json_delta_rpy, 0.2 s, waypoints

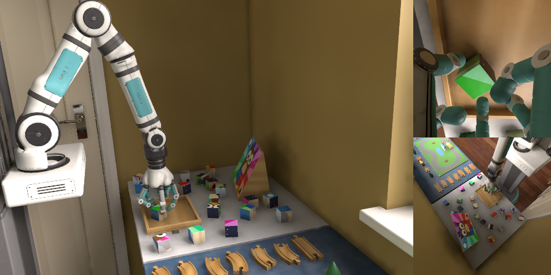R 397 49 48, 0 0 -100, 60 -80 0, 51, tips 0 -47 147, 26 -8 108, 16 22 146, -15 22 147, -25 -8 108. Base. Camera 258 -1185 631, 24 93 -27, 96 -26 -6

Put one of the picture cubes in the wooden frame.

{"arm": {"position": {"x": -0.2, "y": -0.1, "z": 0.2}, "grip": 0.26, "thumb": {"thumb_x": 0.0, "thumb_y": 10.0, "thumb_z": 0.0}, "index": {"index_x": 0.1, "index_y": 0.0, "index_z": -0.1}, "middle": {"middle_x": -3.0, "middle_y": -3.0, "middle_z": 1.0}, "ring": {"ring_x": 2.0, "ring_y": -4.0, "ring_z": -1.0}, "little": {"little_x": -0.1, "little_y": 0.0, "little_z": -0.1}}, "base": {"forward": -0.1, "left": -0.2, "turn_left": 0.0}}
